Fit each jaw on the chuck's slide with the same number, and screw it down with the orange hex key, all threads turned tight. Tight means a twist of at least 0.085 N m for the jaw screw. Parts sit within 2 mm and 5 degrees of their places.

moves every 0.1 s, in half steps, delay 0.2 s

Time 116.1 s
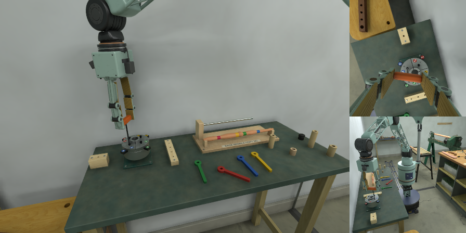C524 R454563393500600500530500595073e556440348

R502502500500580500500
R500502500498582500500
R500502500498582500500
R500502500500582500500
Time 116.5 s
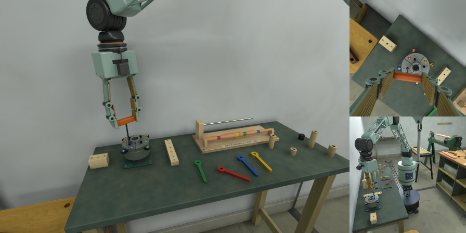C524 R454563393500600500579500561073e556440348

R500502498500580500500
R500502498500580500500
R500502500500582500500
R500502500500582500500
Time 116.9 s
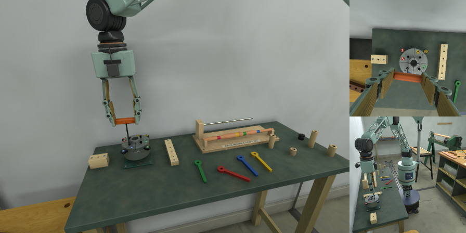C524 R454563392500600500600500504073e556440348

R500502500498582500500
R500502500500580500500
R500502500500580500500
R500502498500580500500
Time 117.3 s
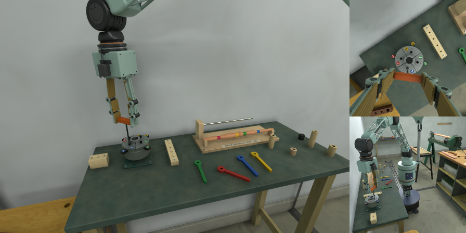C524 R454563392500600500584500445073e556440348

R500502500500582500500
R498502500500582500500
R498502500500580500500
R500502500500578500500
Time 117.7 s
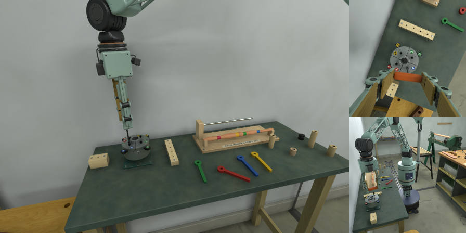C524 R454563392500600500537500407073e556440348

R500502500500568500500
R498502500500552500500
R500502500500528500500
R500502500
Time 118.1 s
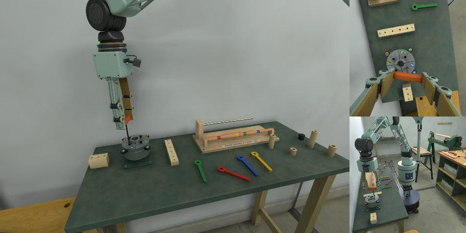C524 R453563392500600500484500401073e556440348

hold
hold
R500494500500488500500
R500486500500472500500
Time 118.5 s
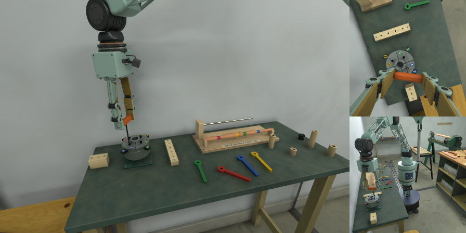C524 R453563392500600500476500403073e556440348

R500488500500448500500
R500496500500428500500
R500502500500420500500
R500500500500420500500
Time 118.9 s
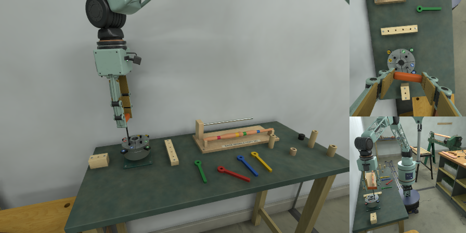C524 R454562392500600500504500400073e556439347

R500500500500418500500
R500500500500418500500
R500500502500418500500
R502498502500418500500
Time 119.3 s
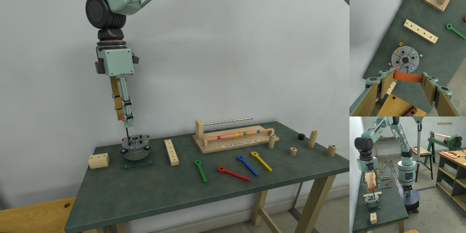C524 R454562392500600500561500421073e556440348

R502500500500418500500
R500500500500420500500
R500500502502418500500
R500500502500418500500
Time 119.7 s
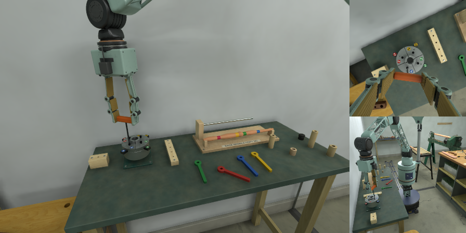C524 R454562392500600500596500471073e556439348

R500498500500418500500
R500500500500418500500
R500500500500418500500
R500500502500418500500
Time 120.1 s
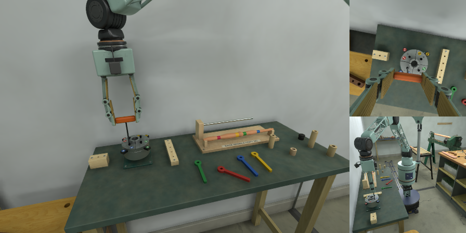C524 R454562393500600500595500532073e556440348

R498498500500418500500
R498498500500418500500
R500500500500418500500
R500500500500418500500
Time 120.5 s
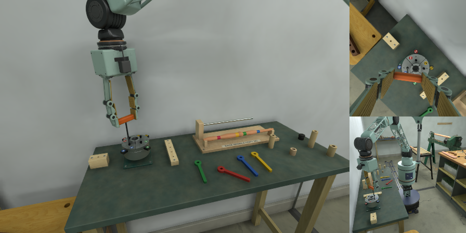C524 R454562393500600500558500581073e556440348

R500500500500418500500
R498500500500418500500
R498500500500418500500
R500498500500418500500
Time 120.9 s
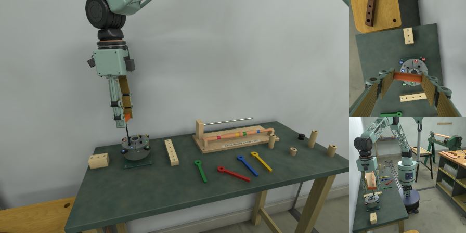C524 R454562393500600500500500600073e556440348

R500498500500418502500
R500500500500418502500
R500500500500418500500
R500500500500420500500
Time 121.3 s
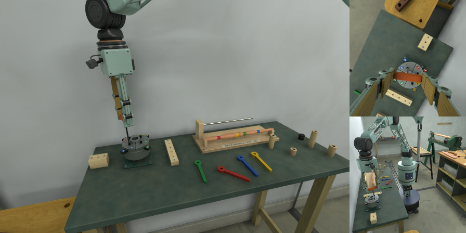C524 R453562393500600500442500581073e556440348

R500500498500418500500
R500500498500418500500
R500500500502418500500
R500500500500418500500
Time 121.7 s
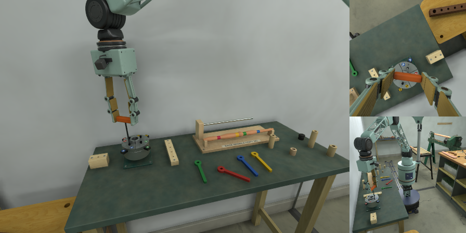C524 R453562393500600500405500532073e556440348

R500500498500424500500
R500502500500430500500
R500506500500450500500
R500508500
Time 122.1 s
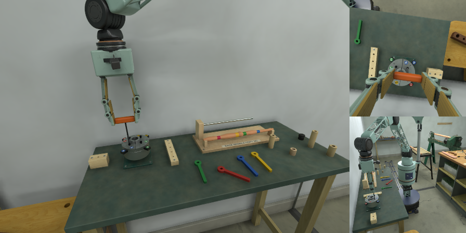C524 R453562392500600500403500474073e556440348

R500508500500510500500
R500504500500534500500
R500502500500554500500
R500502500500570500500
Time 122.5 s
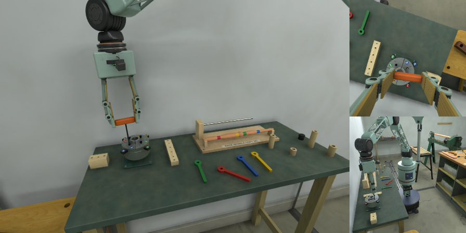C524 R453563392500600500406500466073e556440348

R500502500500580500500
R500502502500582500500
R500502502500582500500
R500502502500582500500
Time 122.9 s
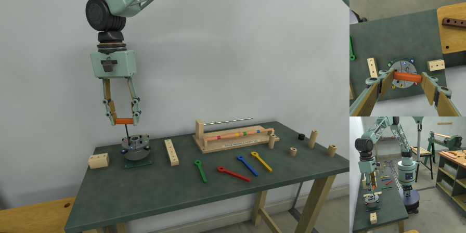C524 R453564393500600500402500519073e556440348

R500502502500580500500
R500502500500580500500
R500502500500582500500
R500502500500582498500
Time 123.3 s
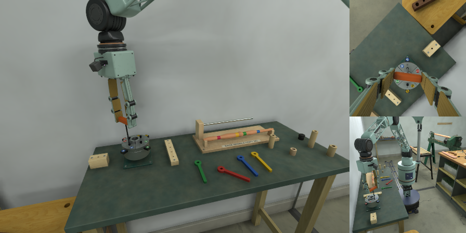C524 R453564393500600500430500572073e556440348

R500502500500580500500
R502502500500580500500
R502502500500582500500
R500502502498582500500
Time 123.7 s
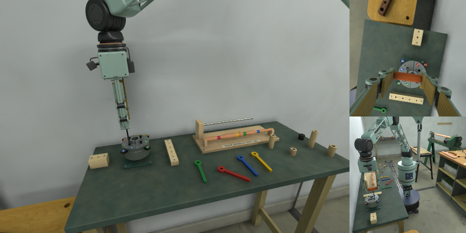C524 R453564393500600500485500599073e556440348

R500502500500580500500
R500502500500580500500
R500502500500582500500
R500502500500582500500
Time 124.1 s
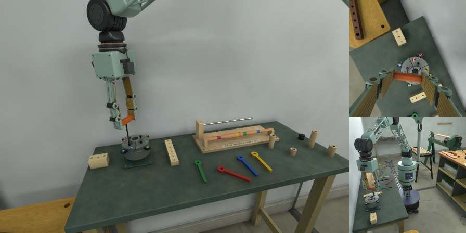C524 R454564393500600500544500590073e556440348

R500502500500582500500
R500502500500580500500
R500502500500580500500
R500502500500582500500
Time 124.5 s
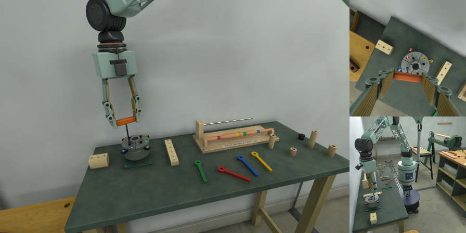C524 R454564393500600500588500547073e556440348

R500502500500582500500
R500502500500580500500
R500502500500580500500
R500502498500582500500
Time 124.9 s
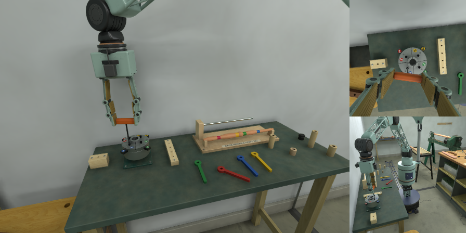C524 R454564392500600500599500488073e556440348

R500502498500582500500
R500502500500580500500
R500502500500580500500
R500502500500582500500
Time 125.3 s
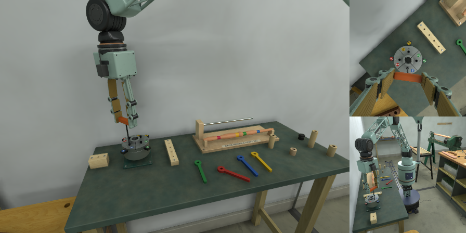C524 R454564392500600500574500433073e556440348

R500502500500582500500
R498502500500580500500
R500502500500578500500
R500502500500568500500
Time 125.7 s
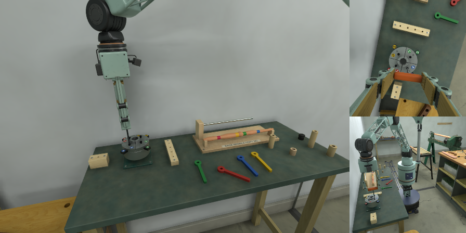C524 R454564392500600500522500402073e556440348

R500502500500552500500
R498502500500528500500
hold
R500502500500500500500
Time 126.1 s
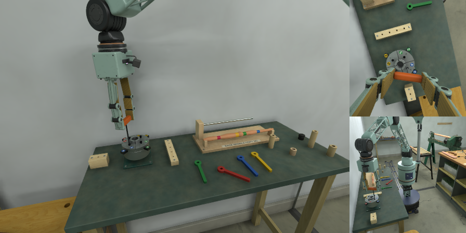C524 R453564392500600500477500403073e556440348

hold
R500498500500496500500
R500492500500486500500
R500486500500468500500
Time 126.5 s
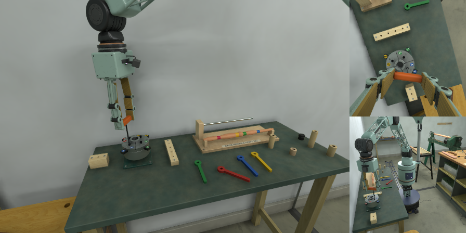C524 R453564392500600500476500403073e556440348

R500488500500444500500
R500498500500426500500
R500502500500418500500
R500502500500418500500
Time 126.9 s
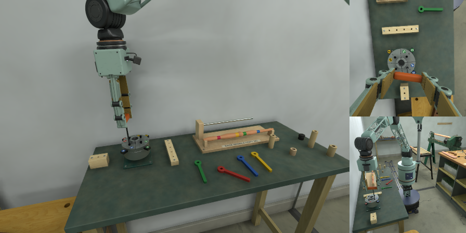C524 R453562392500600500507500400073e556440348

R500500500500420500500
R500502500500426500500
R502502500500434500500
R502506500500456500500
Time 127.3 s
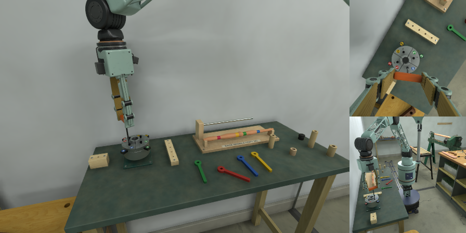C524 R454562392500600500563500422073e556440348

R500508502
R500508500500514500500
R500506500500540498500
R500502500500558500500
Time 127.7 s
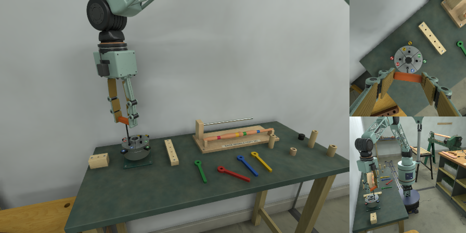C524 R454563392499600500580500440073e556440348

R500502500500572500500
R500502500500580500500
R500502500500580500500
R500502500500580500500
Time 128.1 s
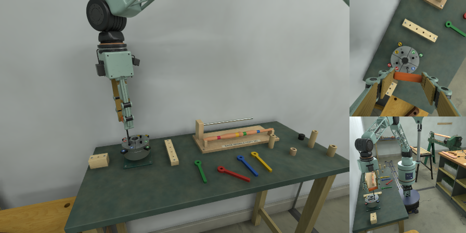C524 R454564392500600500545500411073e556440348

R500502500500574500500
R500502500500564498500
R500502498500544498500
R500502500500522500500
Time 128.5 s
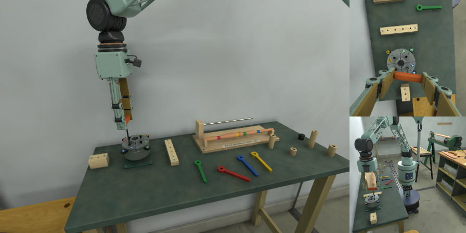C524 R453564392500600500491500400073e556440348

hold
hold
R500500498500502498500
R500494498500494498500
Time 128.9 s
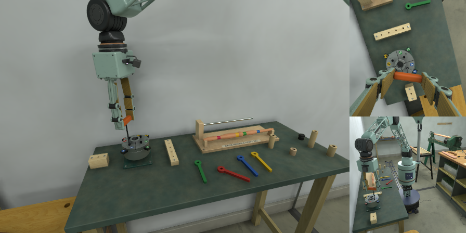C524 R454564392499600500477500403073e556440348

R500484500500488500500
R502472500500482500500
R502470500500474500500
R502476500500454500500
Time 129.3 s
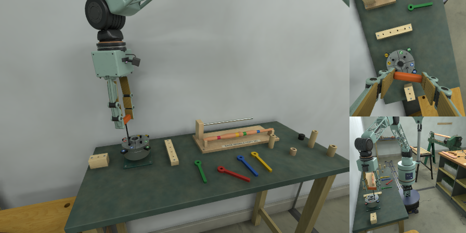C524 R453562392500600500483500401073e556440348

R504482502500434500500
R506486501500424500500
R506490501500420500500
R504492502500420498500
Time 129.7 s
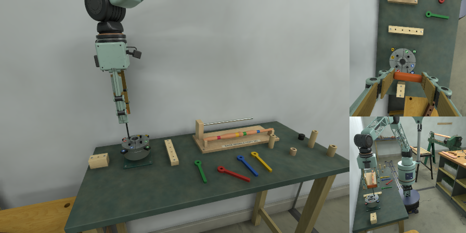C524 R454557392500600500522500402073e558438347

R504494502500420498500
R504496502500420500500
R506496501500420500500
R506496501500420500500
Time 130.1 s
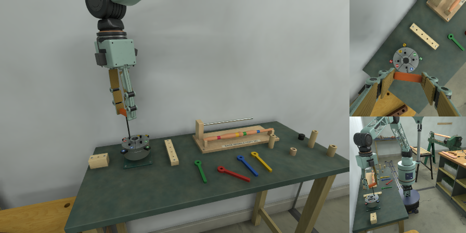C524 R455555393500600500574500432073e559437347

R506498501500422500500
R506498501500420500500
R506498501500420500500
R504500502500420500500
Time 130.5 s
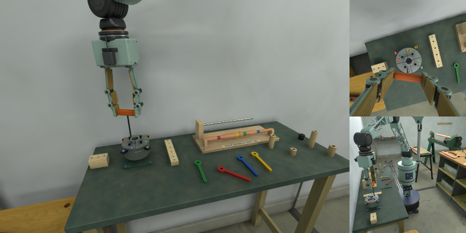C524 R457555393500600500599500486073e560436347

R504500502500420500500
R506500501500420500500
R506500501500420500500
R506500501502420500500
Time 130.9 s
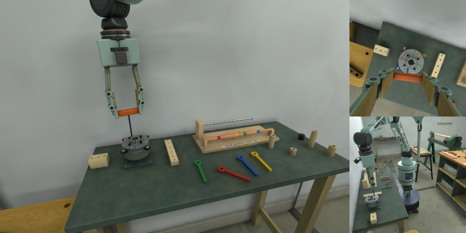C524 R458555393500600500589500545073e561435347

R504502502502420500500
R504500500500420500500
R504502502500420498500
R506500501500420500500
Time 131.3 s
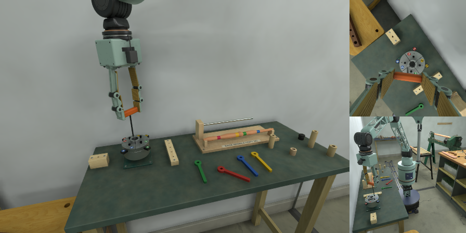C524 R459555393500600500548500588073e562435347

R506502501500420500500
R506500501500420500500
R504502502500420500500
R506502499500420500500
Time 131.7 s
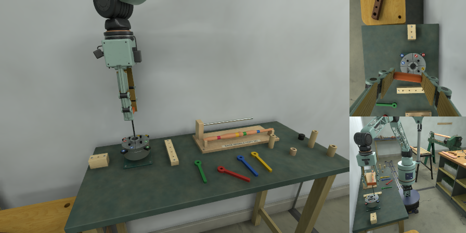C524 R460555394500600500489500599073e562434347

R506502499500420500500
R506502501500420500500
R506502501500420500500
R506502501500420500500
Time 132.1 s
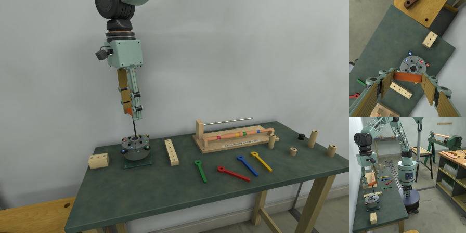C524 R461556394500600500434500575073e563434347

R504502502500420500500
R504504502500420500500
R504504502500420500500
R506504501502420500500
